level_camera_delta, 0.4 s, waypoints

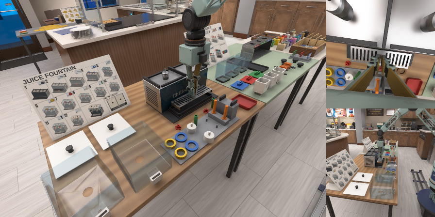R 127 459 737, 1 100 -1, 79 0 62, 5. Base. Camera 558, -4 61 79, 100 6 0

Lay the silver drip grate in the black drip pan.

R499507501501500500495 B500500500
